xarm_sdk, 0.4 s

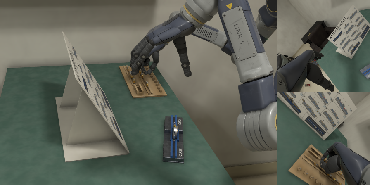R 545 -267 82, 4 -9 -99, 90 44 0, 0, tips 16 39 122, 17 53 122, 6 44 70, -10 40 63, -21 39 57. L 437 321 341, 0 0 -100, -100 0 0, 96, tips 15 12 123, 21 -106 124, 4 -106 125, -13 -107 122, -28 -104 102. Base. Camera 370 1132 676, 13 -89 -44, -99 -16 3
right.set_servo_cartesian([545.3, -266.6, 81.7, -179.9, 5.8, 115.8])
right.set_gripper_position(0)
right.move_thumb(16.3, 39.3, 121.5)
right.move_index(17.2, 52.5, 122.2)
right.move_middle(6.2, 43.7, 70.2)
right.move_ring(-9.8, 39.8, 62.6)
right.move_little(-20.6, 38.9, 56.5)
left.set_servo_cartesian([437.2, 321.0, 341.4, -179.9, -0.1, -90.0])
left.set_gripper_position(850)
left.move_thumb(15.0, 12.0, 123.1)
left.move_index(21.1, -105.7, 124.2)
left.move_middle(4.0, -106.2, 125.3)
left.move_ring(-12.5, -106.9, 121.5)
left.move_little(-28.1, -104.4, 102.2)
base.move(0.0, 0.0, 0.0)

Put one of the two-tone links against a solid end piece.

right.set_servo_cartesian([580.9, -363.7, 81.4, -180.0, 8.4, 113.6])
right.set_gripper_position(52)
right.move_thumb(15.1, 31.2, 123.8)
right.move_index(15.2, 62.5, 125.2)
right.move_middle(6.3, 43.4, 74.8)
right.move_ring(-9.8, 39.7, 65.7)
right.move_little(-21.1, 38.9, 59.3)
left.set_servo_cartesian([437.2, 320.6, 341.6, -179.9, -0.1, -90.0])
base.move(0.1, 0.0, 0.0)
